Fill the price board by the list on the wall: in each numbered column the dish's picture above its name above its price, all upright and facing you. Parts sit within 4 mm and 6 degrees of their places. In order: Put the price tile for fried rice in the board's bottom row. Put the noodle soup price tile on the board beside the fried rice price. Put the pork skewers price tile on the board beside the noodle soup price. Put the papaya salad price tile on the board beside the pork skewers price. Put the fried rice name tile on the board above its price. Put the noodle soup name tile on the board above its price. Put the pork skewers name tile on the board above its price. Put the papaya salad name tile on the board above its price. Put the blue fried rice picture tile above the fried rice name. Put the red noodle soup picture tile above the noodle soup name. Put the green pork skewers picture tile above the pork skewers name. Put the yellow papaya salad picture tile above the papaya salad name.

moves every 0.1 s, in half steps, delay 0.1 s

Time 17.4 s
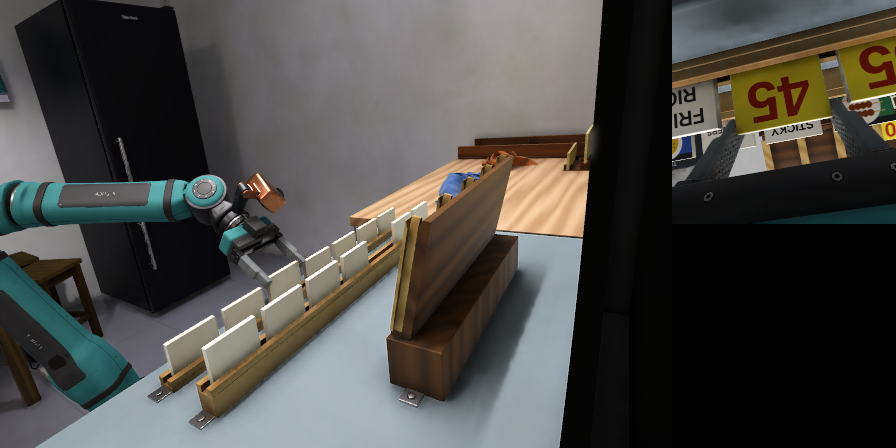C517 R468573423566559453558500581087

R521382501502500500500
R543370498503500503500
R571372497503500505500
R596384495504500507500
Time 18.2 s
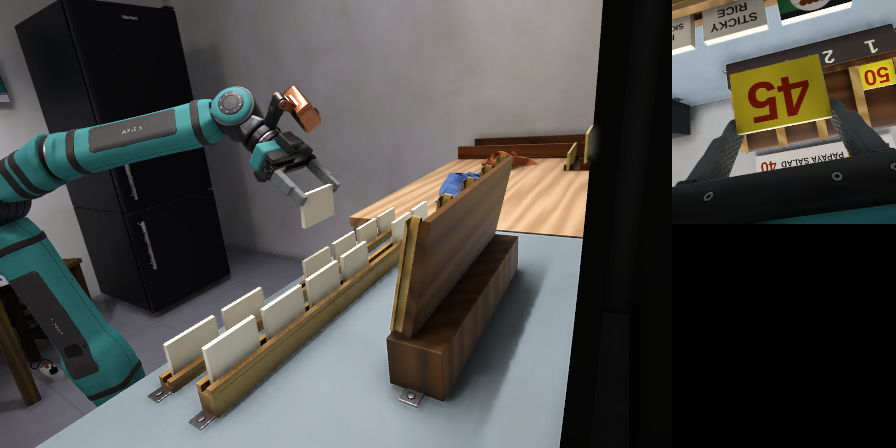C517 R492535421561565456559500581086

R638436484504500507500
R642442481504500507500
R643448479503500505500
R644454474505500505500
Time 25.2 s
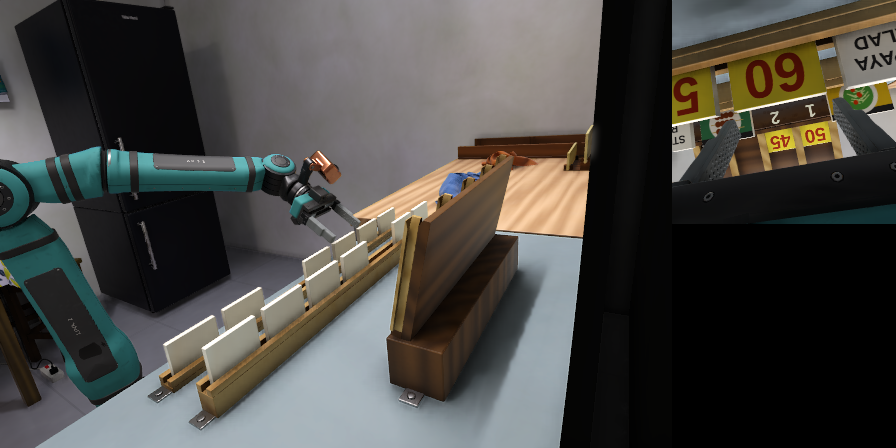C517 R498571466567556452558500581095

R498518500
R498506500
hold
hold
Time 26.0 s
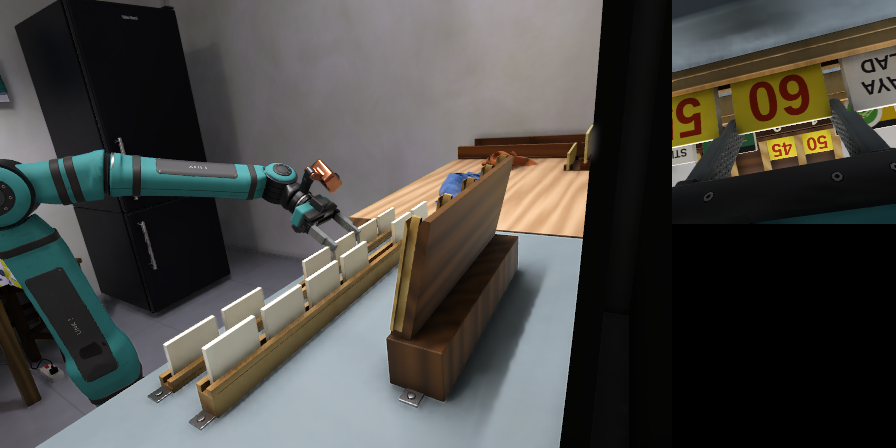C517 R498576466567557452558500581086

hold
R498496500
R498490500
R498476500
R498456499
R497424497
R500394492
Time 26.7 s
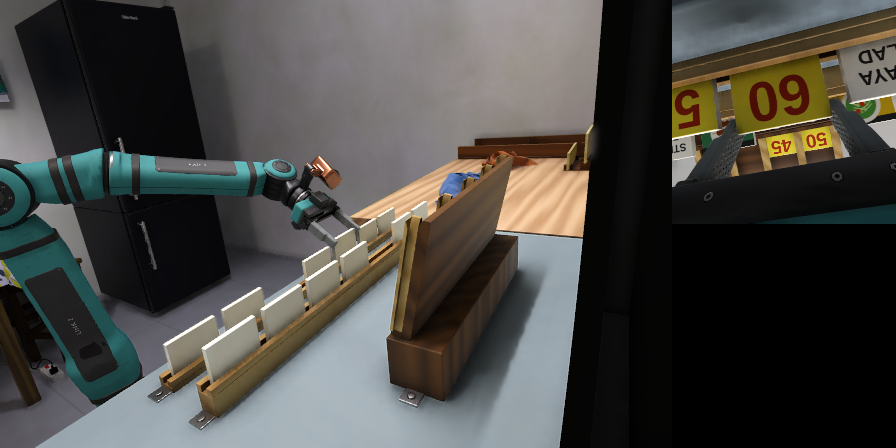C517 R498572466567557452559500581086

R509372471502500501500
R520368450503500503500
R530376422503500505500
R538388406503500505500
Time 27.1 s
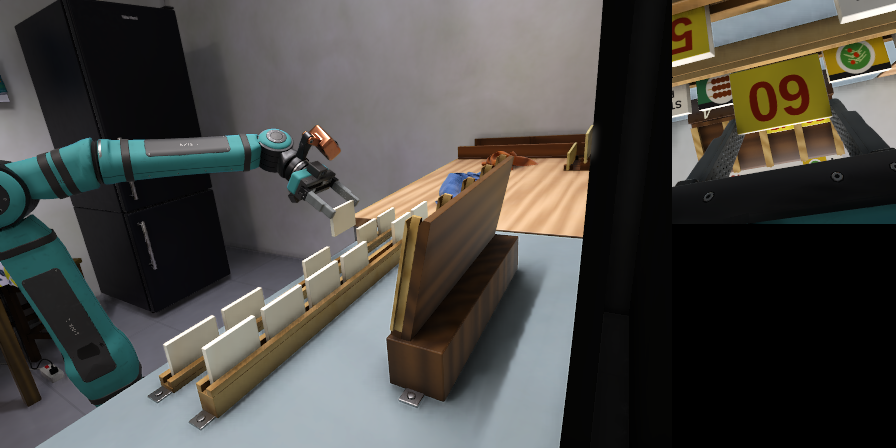C517 R500553462566558453558500581086

R545402392503500505500
R550414385506500507500
R554424379506500507500
R560432376504500507500
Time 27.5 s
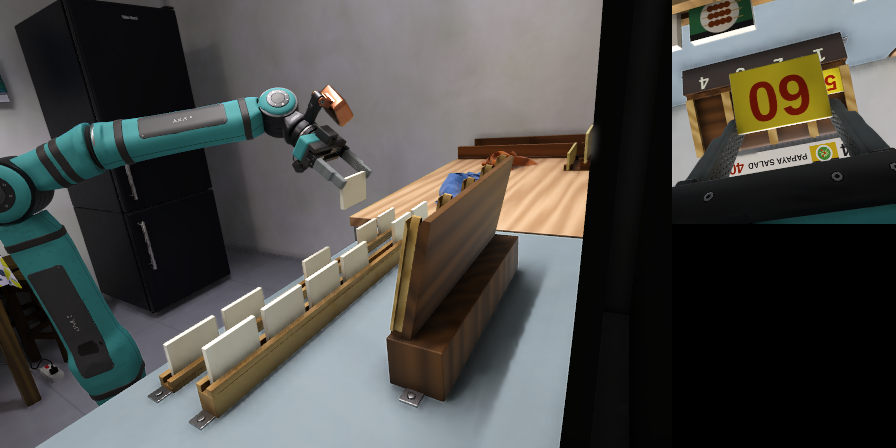C517 R508535444563563455558500581086

R561438373504502507500
R565444373504502507500
R567450372504502507500
R571456371504500507500
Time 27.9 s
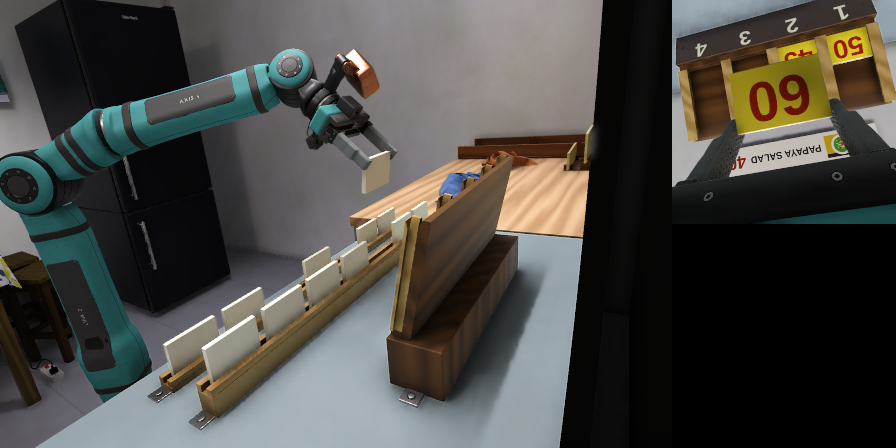C517 R519524422560568457558500581086

R576462374504500507500
R579470377503500505500
R578480392
R572490410
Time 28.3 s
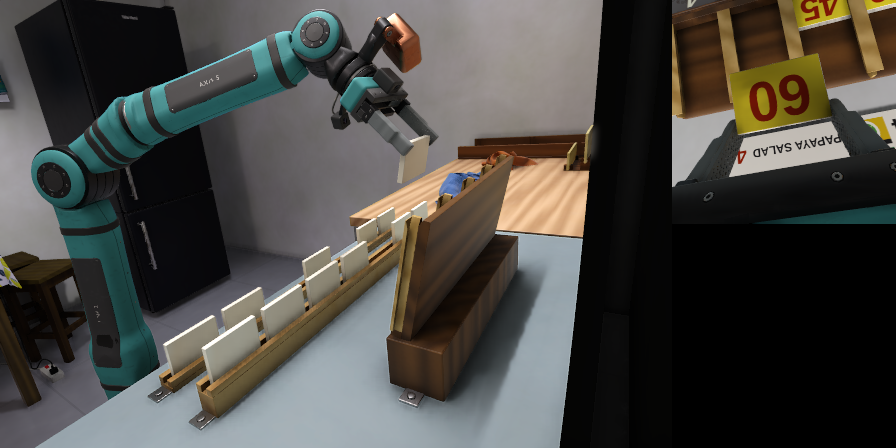C517 R532517399556572460558500581086

R558500436500500500500
R543506458
R521504478
R506500492
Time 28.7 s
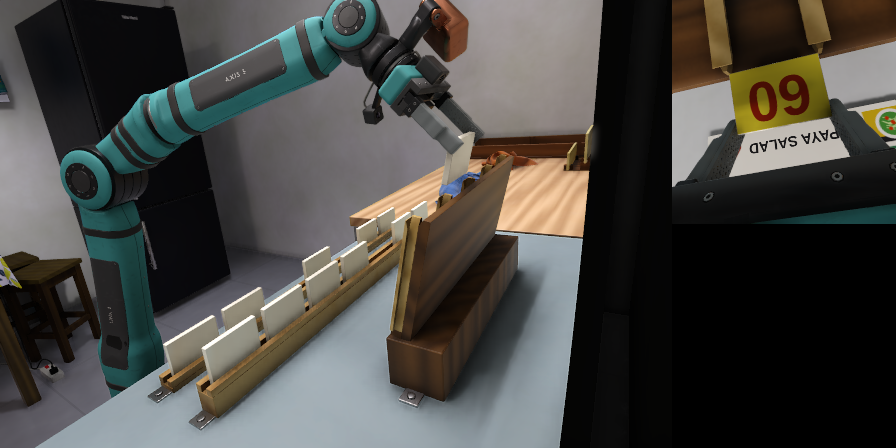C517 R544517386556573460558500581086

R498496499
hold
hold
R496504501
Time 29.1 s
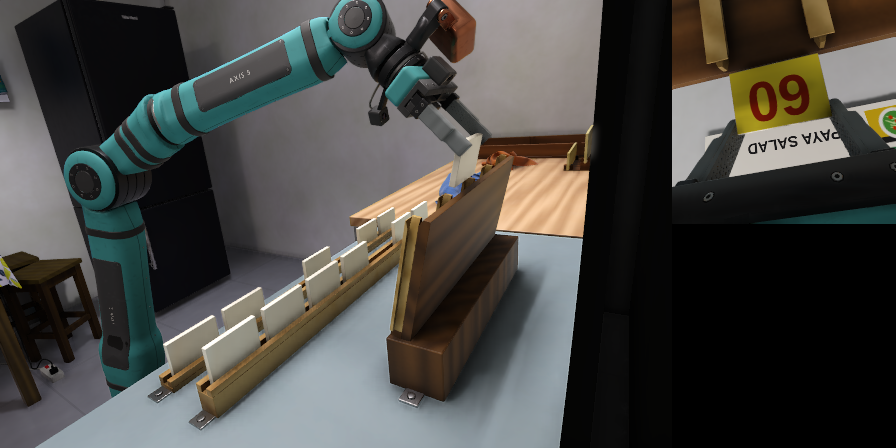C517 R545517384556573460558500581086

R494512501
R492522502
R490530502
R489538505
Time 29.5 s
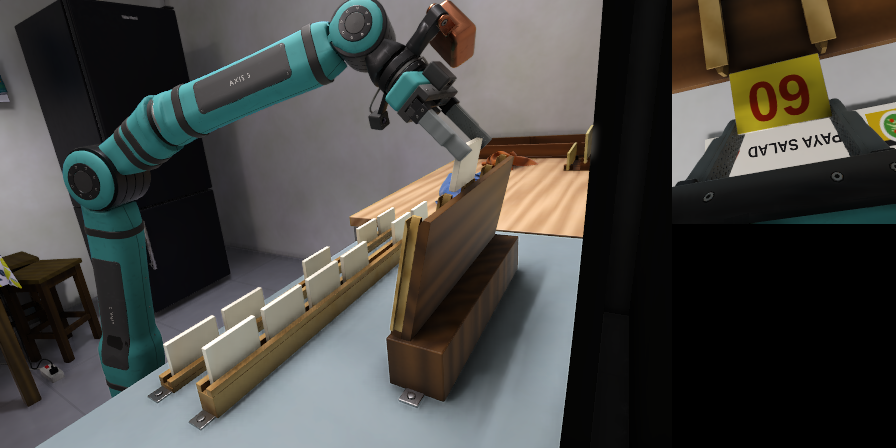C517 R545519385556573460558500581086

R489538507
R491536504
R493528504
R494516501
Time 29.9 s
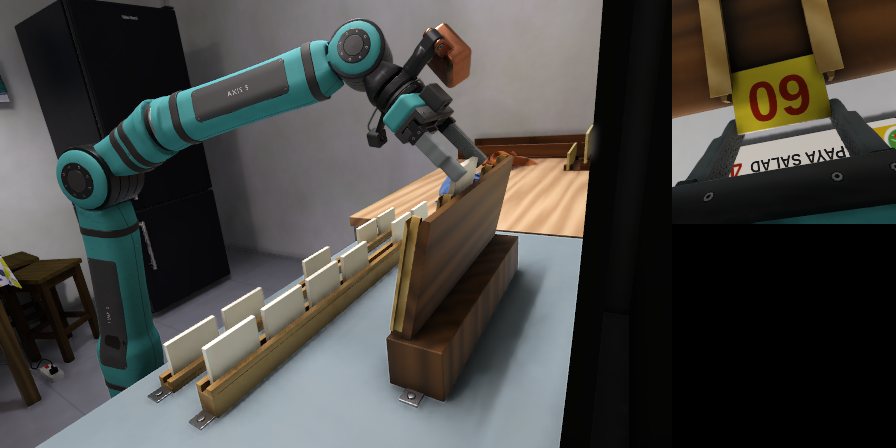C517 R544526386556572460558500581086

hold
hold
hold
R496498499500500500510
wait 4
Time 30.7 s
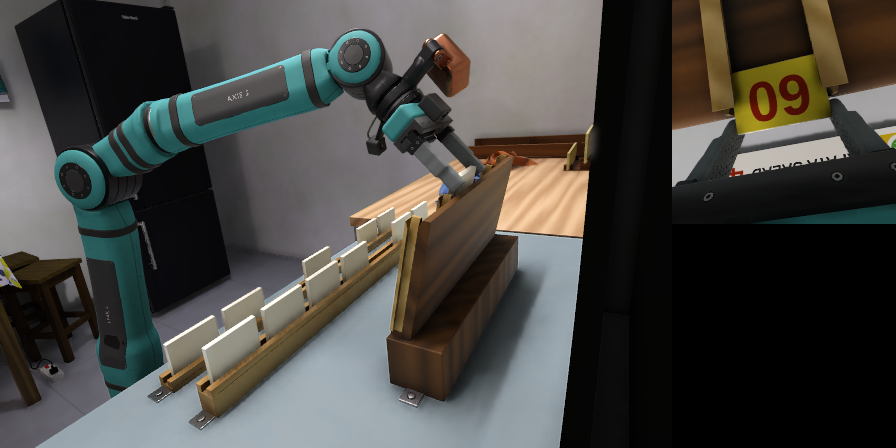C517 R543529386555573460558500581086

hold
hold
hold
R496496501
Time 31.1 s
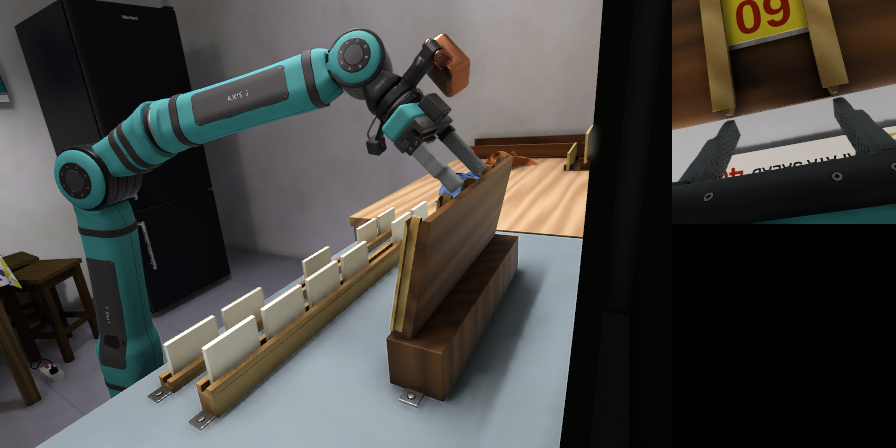C517 R543529386556573460558500581096

R494494501
R485490508
R471482515
R441480521
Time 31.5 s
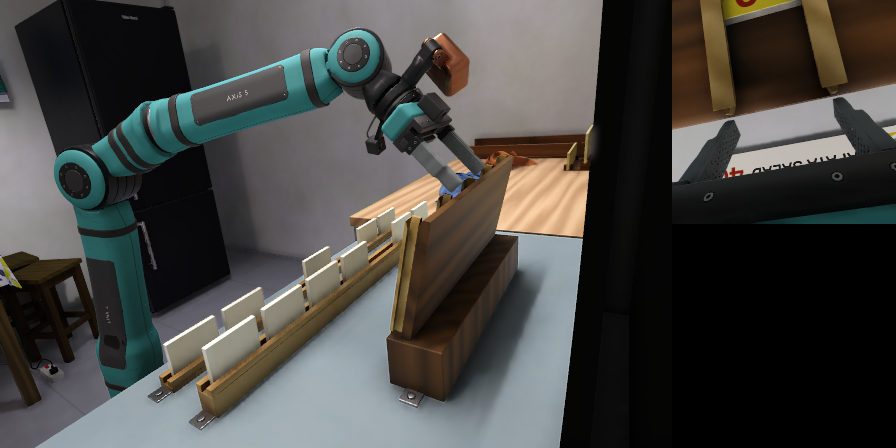C517 R543528386556573460558500581096

R403484524500500498500
R369498518499500496500
R348510511497500495500
R341522500496500493500
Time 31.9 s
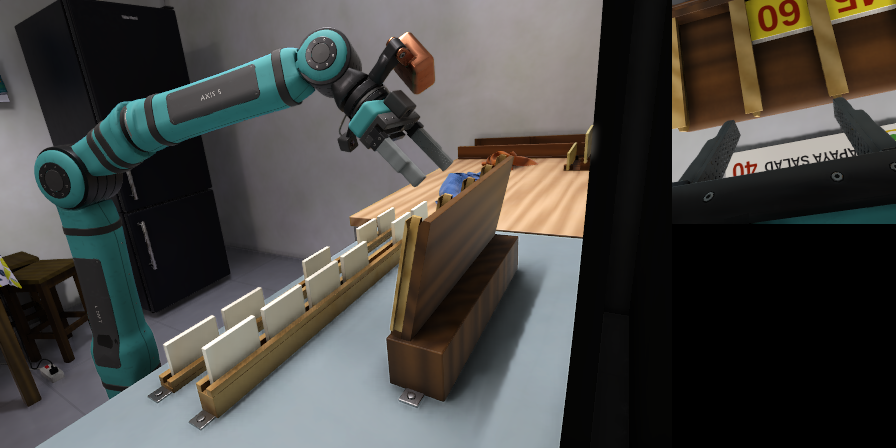C517 R529526390556572460558500581096

R341532492494500493500
R342538486494500493500
R343542483495500495500
R347544480497500495500
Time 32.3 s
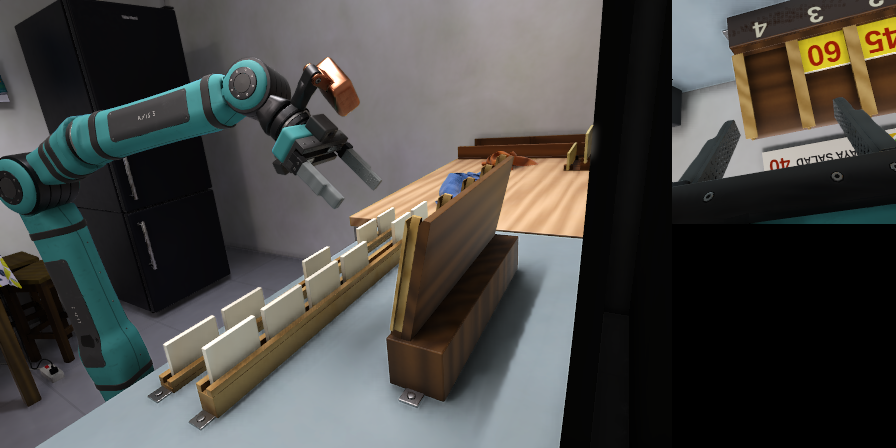C517 R501531389560568457558500581096

R348548478497502495500
R348552476496502493500
R350556476494502493500
R354560477494500493500
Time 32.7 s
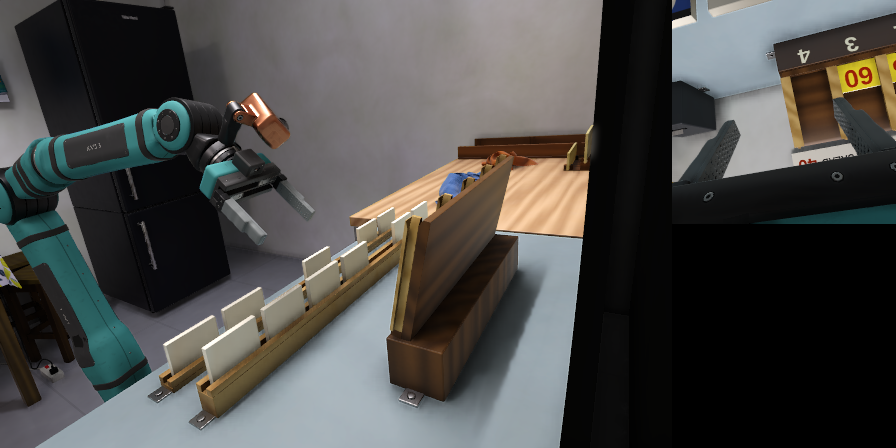C517 R474540386563564456558499581096

R363564478495500495500
R376568481
R391572486498502499500
R413572489
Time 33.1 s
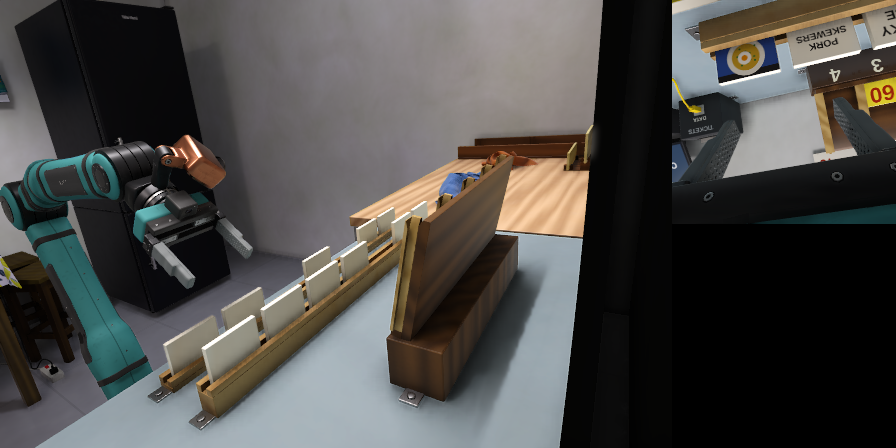C517 R449552382566560454558499582096

R439564495
R466548496
R485526499
hold
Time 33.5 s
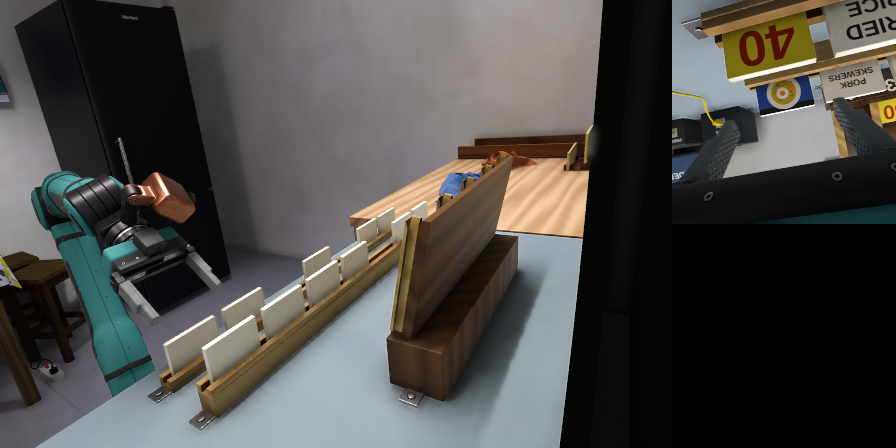C517 R437563381566559453558500581096

hold
hold
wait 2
R502500500
hold
